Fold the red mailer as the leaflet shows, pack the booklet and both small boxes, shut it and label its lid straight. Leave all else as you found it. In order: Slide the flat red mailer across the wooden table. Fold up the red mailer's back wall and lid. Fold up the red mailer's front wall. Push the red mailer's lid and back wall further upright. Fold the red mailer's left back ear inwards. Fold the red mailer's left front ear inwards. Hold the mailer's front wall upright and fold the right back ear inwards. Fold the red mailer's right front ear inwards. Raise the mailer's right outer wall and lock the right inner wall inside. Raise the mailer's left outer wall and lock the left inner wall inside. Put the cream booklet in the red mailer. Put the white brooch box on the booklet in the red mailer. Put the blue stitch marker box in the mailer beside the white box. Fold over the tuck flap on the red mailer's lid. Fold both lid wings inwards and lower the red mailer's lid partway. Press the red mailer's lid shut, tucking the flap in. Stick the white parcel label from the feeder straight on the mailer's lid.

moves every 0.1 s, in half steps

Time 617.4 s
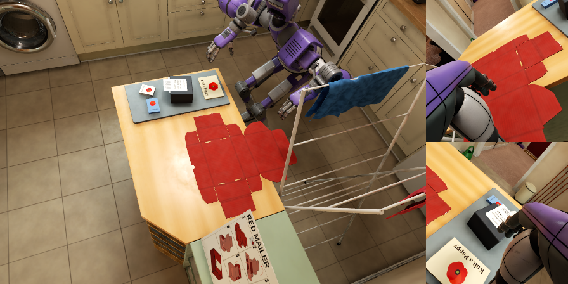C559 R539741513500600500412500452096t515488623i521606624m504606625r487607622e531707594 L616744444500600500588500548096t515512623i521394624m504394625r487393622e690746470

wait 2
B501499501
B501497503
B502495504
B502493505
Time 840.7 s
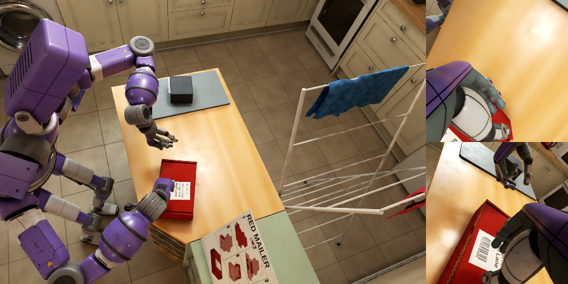C559 R485759340511599501512498599036t515521625i521572626m504573626r488573622e428725267 L489756400587550495550413497021t515471624i524435625m506435625r490460566e454705470

R504474392
R504476394e455470460
R502478406
R503482424
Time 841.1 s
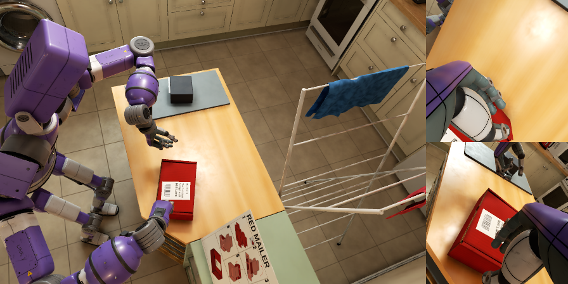C559 R485754319511599501512498599036t515521625i521572626m504573626r488573622e419719258 L489756400587550495550413497021t515471624i524435625m506435625r490460566e455705470

R502490456
R501498486
hold
hold
R503490494t500495500i500505500m500505500r500504500 L507492507t500506500i500494500m500495500
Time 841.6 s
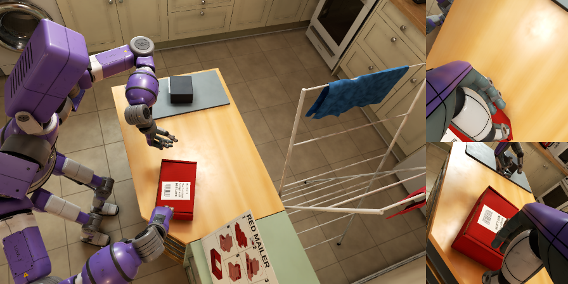C559 R485753315511599501512498599036t515521625i521572626m504573626r488573622e417718257 L489756400587550495550413497021t515471624i524435625m506435625r490460566e455705470

R505480486t500490500i500511500m500510500r500510500 L515484515t500511500i500489500m500489500
R507474485t500485500i500515500m500515500r500514500 L516482520t500516500i500484500m500484500
R505474484t500482500i500517500m500517500r500516500 L516482520t500518500i500483500m500482500
R505476484t500485500i500514500m500514500r500514500 L516482520t500514500i500487500m500487500
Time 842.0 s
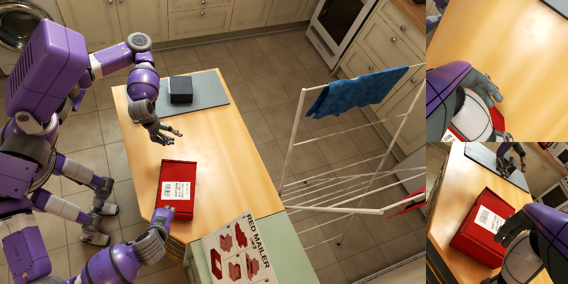C559 R487748312511599501512498599065t515507625i521587626m504587626r487587622e417716257 L492752404586550495550413497052t515486625i524419625m506419625r490460566e452703473

R506474482i500509499 L518482520
R508474483 L518482520
R507476485 L516482520
R507476485r500501500 L516482522
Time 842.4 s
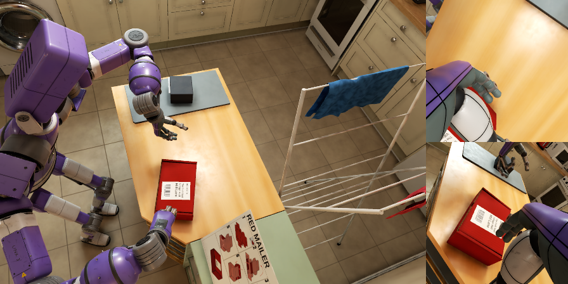C559 R488743308511599501512498599083t515498625i521596625m504596626r487596622e418714257 L495748408586550495550413497068t515495625i524412625m506412625r490460566e449701476

R505476484 L516482520
R503486490 L511490511
L504496502
R500500500 L500500500
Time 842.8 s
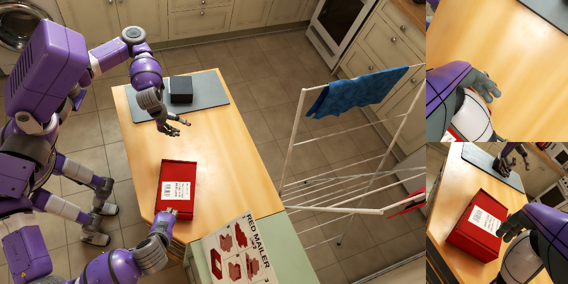C559 R489740306511599501512498599083t515498625i521596625m504596626r487596622e419713257 L498746411586550495550413497068t515495625i524412625m506412625r490460566e447700478

hold
hold
hold
hold
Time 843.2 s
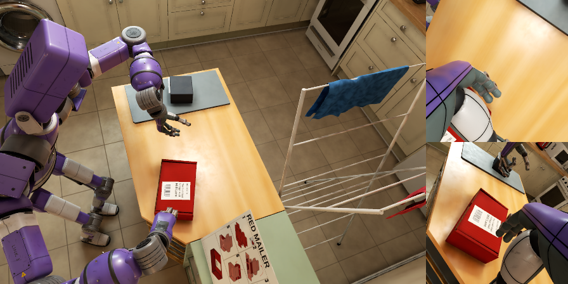C559 R489740306511599501512498599083t515498625i521596625m504596626r487596622e419713257 L498746411587550495550413497068t515495625i524412625m506412625r490460566e447700478

hold
hold
hold
hold
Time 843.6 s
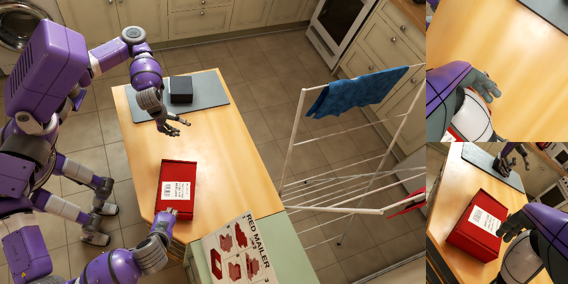C559 R489740306511599501512498599083t515498625i521596625m504596626r487596622e419713257 L498746411587550495550413497068t515495625i524412625m506412625r490460566e447700478

done
